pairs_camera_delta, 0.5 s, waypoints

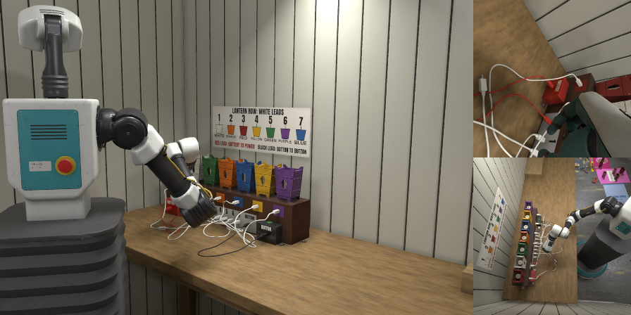R -192 136 1677, 33 87 37, -67 -6 74, 11, tips 15 29 124, 15 66 126, 7 43 74, -10 41 65, -22 39 59. Base. Camera 530, 0 -99 -14

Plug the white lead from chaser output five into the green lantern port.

position x=-34 y=+40 z=-1 rotation rx=-7.6 ry=+12.5 rz=+28.3 grip=-1 thumb thumb_x=+0 thumb_y=+0 thumb_z=+0 index index_x=+0 index_y=+0 index_z=+0 middle middle_x=+0 middle_y=+0 middle_z=+0 ring ring_x=+0 ring_y=-1 ring_z=+1 little little_x=+1 little_y=+0 little_z=+0 | base forward=+0 left=+0 turn_left=+0.0
